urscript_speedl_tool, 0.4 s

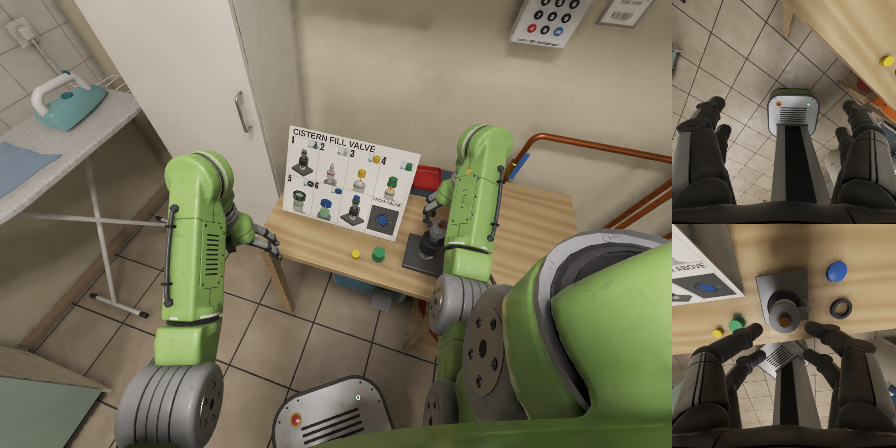R 285 616 430, 1 100 0, 91 0 -41, 46, tips 18 -31 147, 18 31 147, -18 31 147, -18 -31 147. L -207 571 302, 0 100 0, 96 0 29, 126, tips 18 74 147, 18 -74 147, -18 -74 147, -18 74 147. Base. Camera 837, 0 82 57, 100 0 0

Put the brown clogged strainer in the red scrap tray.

speedl(in_tool([-0.002, 0.001, 0.022, 0.00, 0.00, 0.00]), a=5) # right
rq_move(185) # right
set_thumb([0.000, 0.020, 0.000]) # right
set_index([0.000, -0.022, 0.000]) # right
set_middle([0.000, -0.020, 0.000]) # right
set_ring([0.000, 0.020, 0.000]) # right
speedl(in_tool([0.000, 0.000, 0.000, 0.00, 0.00, 0.00]), a=5) # left
rq_move(0) # left
set_thumb([0.000, 0.000, 0.000]) # left
set_index([0.000, 0.000, 0.000]) # left
set_middle([0.000, 0.000, 0.000]) # left
set_ring([0.000, 0.000, 0.000]) # left
set_base([0.000, 0.000, 0.000])
